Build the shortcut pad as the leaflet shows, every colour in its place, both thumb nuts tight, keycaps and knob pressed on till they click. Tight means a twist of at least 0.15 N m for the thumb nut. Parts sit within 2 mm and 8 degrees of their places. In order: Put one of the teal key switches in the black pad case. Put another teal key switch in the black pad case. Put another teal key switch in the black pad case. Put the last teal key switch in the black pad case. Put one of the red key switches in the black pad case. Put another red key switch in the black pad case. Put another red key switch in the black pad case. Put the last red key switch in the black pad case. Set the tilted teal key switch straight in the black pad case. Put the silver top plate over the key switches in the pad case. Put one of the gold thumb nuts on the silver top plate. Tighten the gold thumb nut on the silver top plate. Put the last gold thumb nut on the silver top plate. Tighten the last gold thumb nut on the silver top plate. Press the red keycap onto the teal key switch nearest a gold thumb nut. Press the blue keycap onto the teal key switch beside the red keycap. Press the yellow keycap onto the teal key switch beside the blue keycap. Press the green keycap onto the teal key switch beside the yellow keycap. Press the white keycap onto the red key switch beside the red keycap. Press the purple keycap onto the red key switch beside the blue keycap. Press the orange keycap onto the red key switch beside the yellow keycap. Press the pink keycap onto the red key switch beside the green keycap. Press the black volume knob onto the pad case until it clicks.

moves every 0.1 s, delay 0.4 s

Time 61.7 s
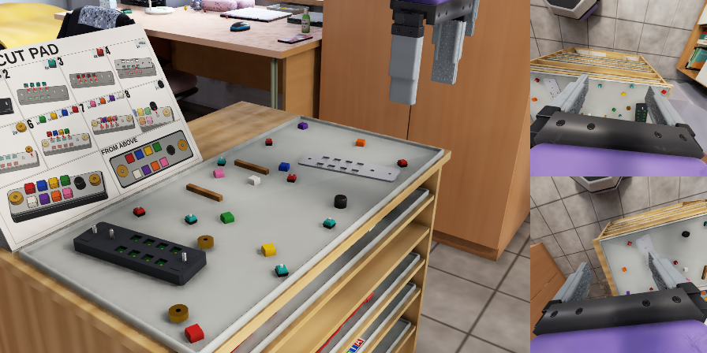C527 R586555497500600500434500425094e661518531 L548550403500600500434500424094e627471418

hold
B500500503
B500500511
B500500524
L500500498 B500500537
R499500498 B500500548
B500500557
R500500498 B500500565
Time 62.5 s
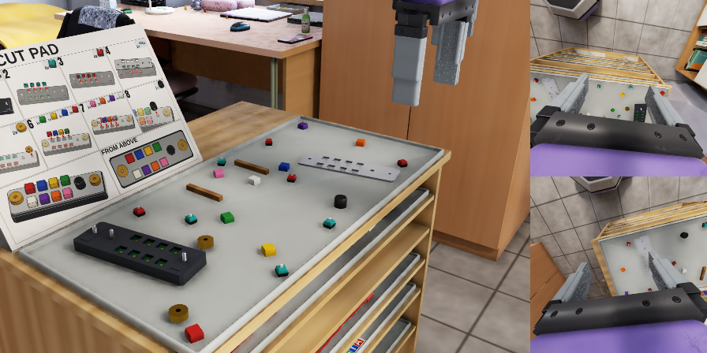C527 R585555495500600500436500423094e660519530 L548550401500600500436500423094e627471417

L501500499 B500500572
B500500578
B500500582
R500499499 B500500583
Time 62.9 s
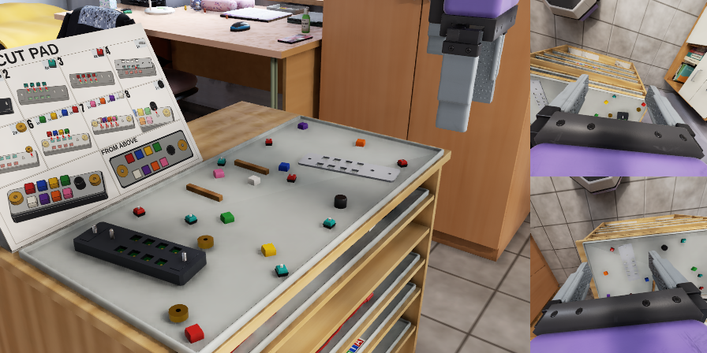C527 R577555479500600500447500415094e648519526 L554550380500600500447500415094e630471409

B500500582
B500500580
B500500576
B500500570
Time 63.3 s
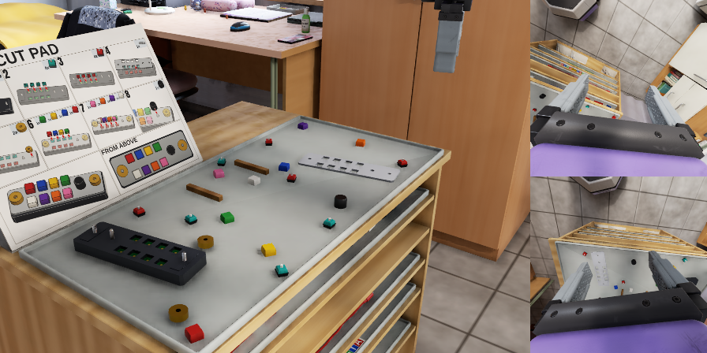C527 R570555452500600500468500405094e629519514 L570550351500600500468500405094e637471397

B500500562
B500500553
B500500543
R500500502 L499499501 B500500532
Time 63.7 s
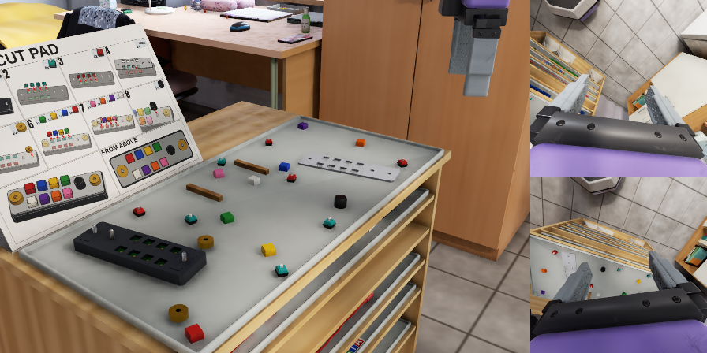C527 R569555425500600500490500401094e612518497 L592550326500600500490500401094e647471385

B500500520
L499499502 B501500507
R499500502 L498500502 B506500492
R499500502 B514500477
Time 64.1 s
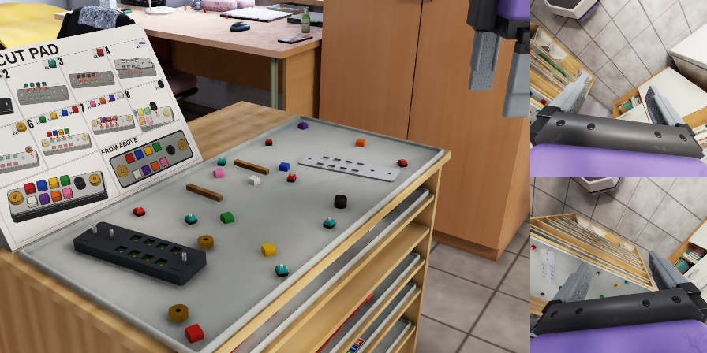C527 R572555407500600500504500400094e603518484 L609550313500600500504500400094e655471379

B524499461
R496502503 L495501502 B534498448
B541498437
B546497431
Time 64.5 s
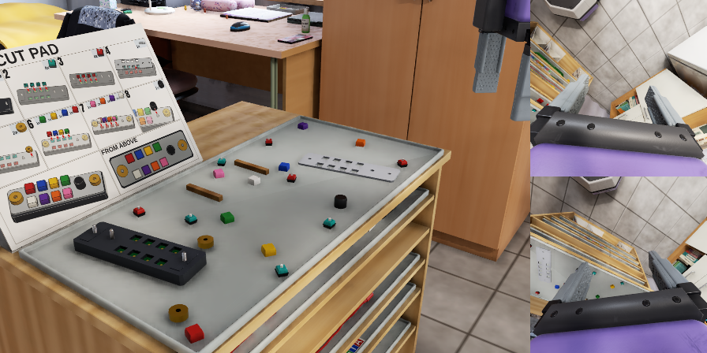C527 R571555406500600500505500400094e601518482 L609550312499600500505500400094e656471378

L499499502 B549497425
B551496423
B549497426
B546497431
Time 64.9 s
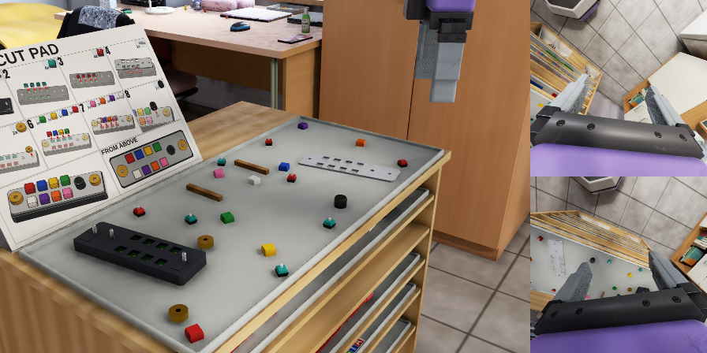C527 R553555425500600500490500401094e596518494 L576550327500600500490500401094e636471383

B540498440
B533498450
B524499465
L503499498 B514499480
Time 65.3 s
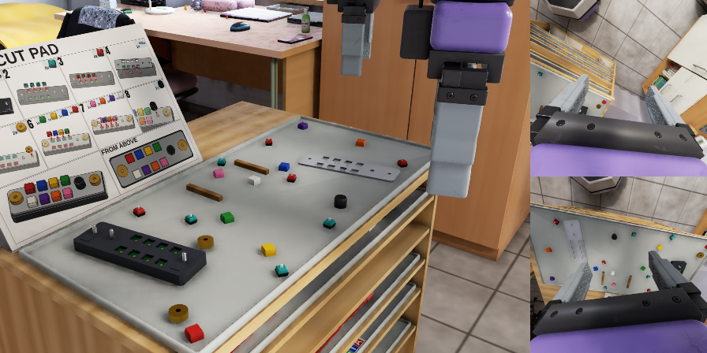C527 R534555456500600500469500405094e591518514 L534550355500600500469500405094e605471397

R502499497
L503500496
hold
L501500499
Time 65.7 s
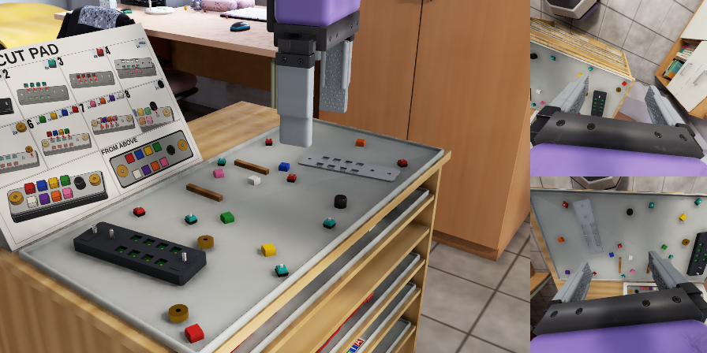C527 R526556477500600500456500410094e589519528 L513550377500600499456500410094e587471411

hold
R499500501
hold
hold
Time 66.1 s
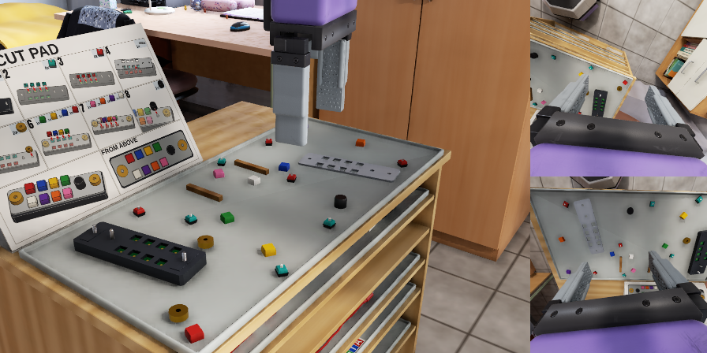C527 R526555476500600500456500410094e589519529 L513550376500600500456500410094e585471411

hold
hold
hold
L499508506500497500500 B500500500
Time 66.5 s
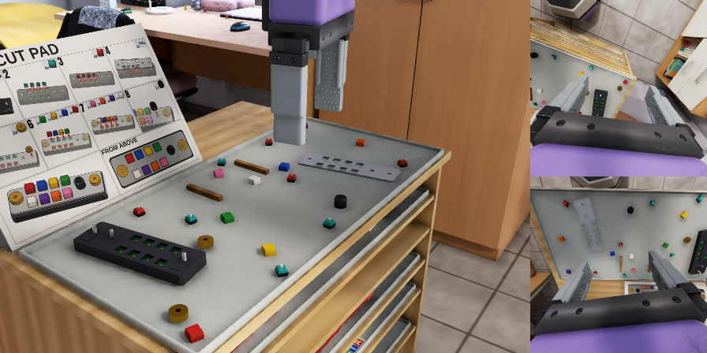C527 R526555477500600500456500410094e589518529 L513550377500600500456500410094e585471411

L498518512500494500460
L496534523500488500460
L495545531500483500460
L493554538500480500465
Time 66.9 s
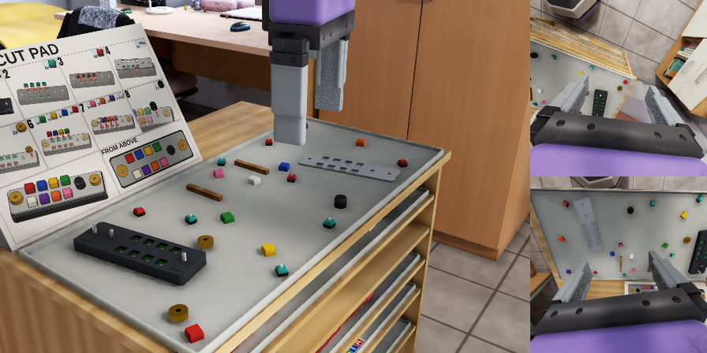C527 R526555477500600500456500410094e589518529 L513550377500600500456500410094e585471411

L493559540500478500500e477517528
L494562540500477500500e474520528
L494563539500477500500
L494564537500476500500e471519515
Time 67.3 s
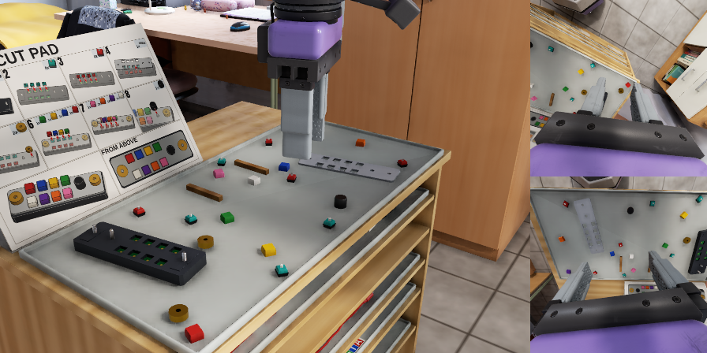C527 R526555477500600500456500410094e589518529 L511561384500600500469500405028e583473415

L494565536500477501500e469520509
L495565532501477501500e467519501
L495562527501479501500e467522501
L497553519501482501500
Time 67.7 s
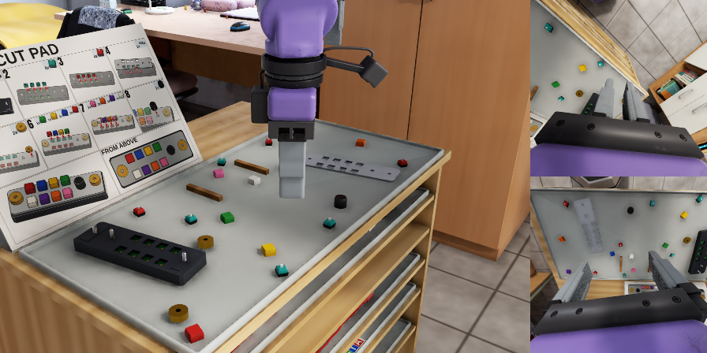C527 R526555477500600500456500410094e589518529 L509581397501600499493499400019e575479424

L498541511500487501500
L499525505
hold
hold
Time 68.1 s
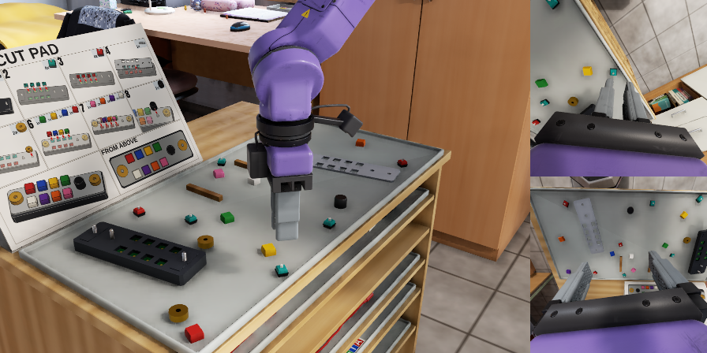C527 R526555477500600500456500410094e589518529 L508601407501600500518499402019e564485427

hold
hold
L499506500
L499511499
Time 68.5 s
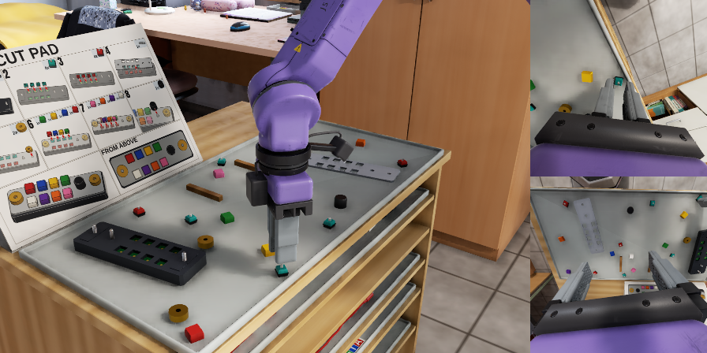C527 R526555477500600500456500410094e589518529 L507610409500600499527499404019e558490427

L499515499
L499514499
L500510500
L500505500
L500501500501500500500
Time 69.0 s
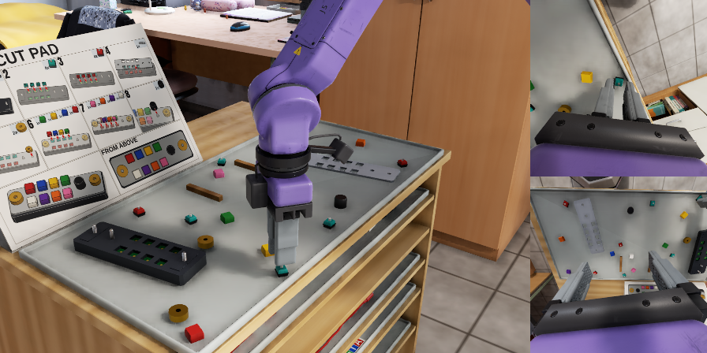C527 R526555477500600500456500410094e589518529 L507611409500600500527500404019e557491427

L500500500
hold
L500500500500500500481
hold
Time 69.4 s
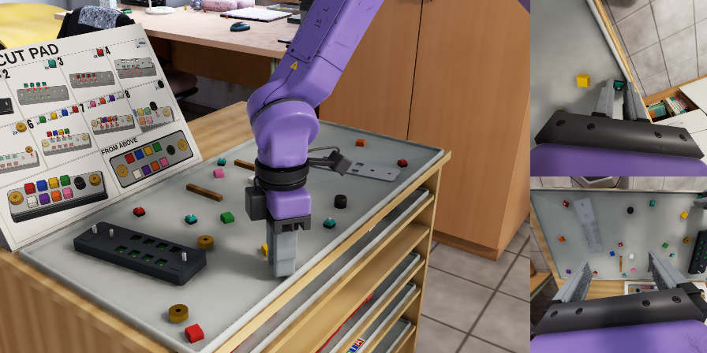C527 R526555477500600500456500410094e589518529 L507615408500600500527500404019e555493426

hold
hold
hold
hold
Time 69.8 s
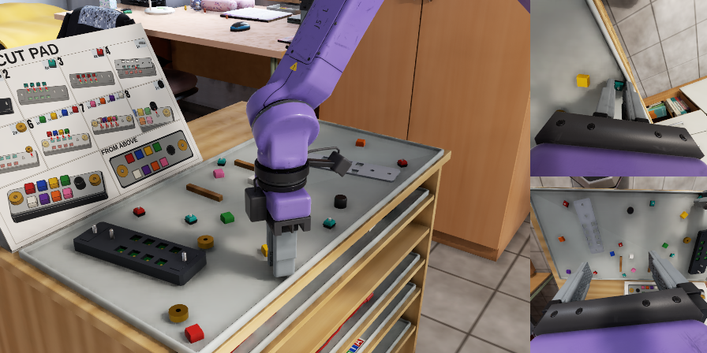C527 R526555477500600500456500410094e589518529 L507615408500600500527500404010e554493426

L500493500500502500500
L498483500500505500500
L489471500500511500500
L480465500500516500500
L467468500500521500500
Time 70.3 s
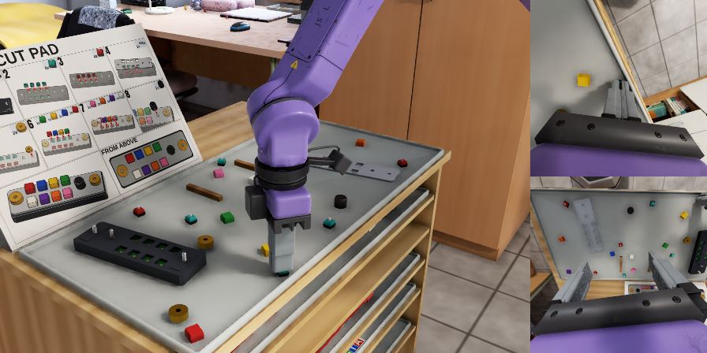C527 R526555477500600500456500410094e589518529 L507615408500600500527500404003e554493426

L457476500500523500500e490505493
L450486500500524500500
L447492500500524500500
L447497500500524500500
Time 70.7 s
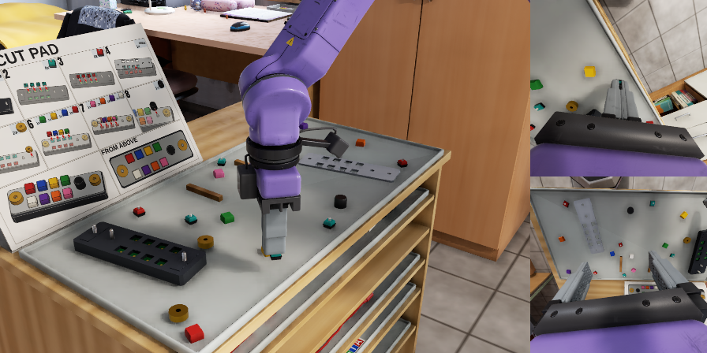C527 R526555477500600500456500410094e589518529 L503606409500600500515500401003e557490425

L447500500500524501500
L447503500500523501500
L450506500500522501500
L460511500500519501500
